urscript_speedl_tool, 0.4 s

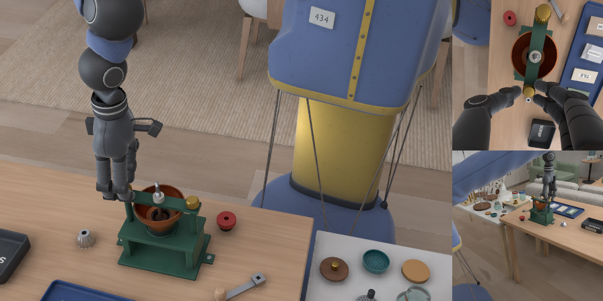R -199 740 731, 0 100 0, -15 0 -99, 23, tips 0 -23 176, 15 22 178, -15 22 178. Camera 925, 0 67 74, 100 0 0

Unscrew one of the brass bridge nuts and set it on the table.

speedl(in_tool([0.001, 0.000, 0.003, 0.00, 0.00, 0.32]), a=5)
rq_move(230)
set_thumb([0.000, 0.006, -0.003])
set_index([0.000, -0.005, -0.004])
set_middle([0.000, -0.006, -0.003])
